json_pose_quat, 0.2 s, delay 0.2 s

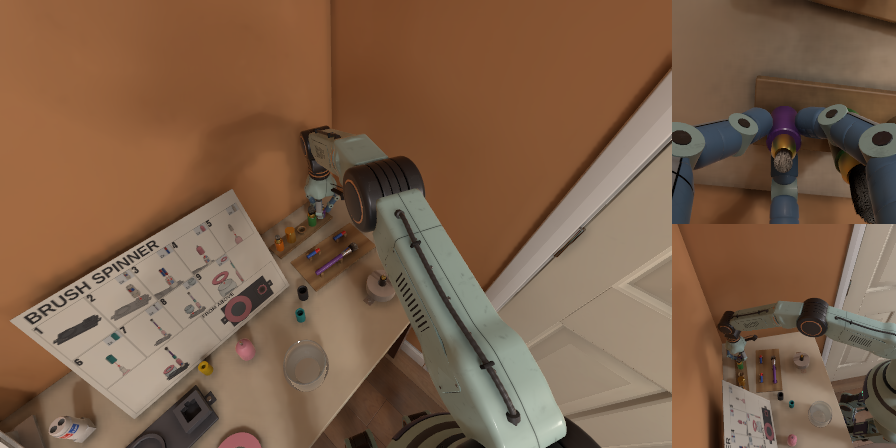R 669 56 37, 0 -1 -100, -13 99 -1, 18, tips 0 -17 147, 15 8 147, -14 9 147. Base. Camera 46 189 728, 62 -18 -77, -28 -96 0
{"arm": {"position": [0.669, 0.056, 0.037], "rotation": [0.000, -0.065, 0.998, -0.007], "gripper": 0.018, "thumb": [0.000, -0.017, 0.147], "index": [0.015, 0.008, 0.147], "middle": [-0.014, 0.009, 0.147]}, "base": [0.000, 0.000, 0.000]}

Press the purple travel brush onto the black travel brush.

{"arm": {"position": [0.669, 0.056, 0.054], "gripper": 0.001, "thumb": [0.000, -0.005, 0.141], "index": [0.001, 0.000, 0.139], "middle": [0.001, 0.000, 0.139]}}
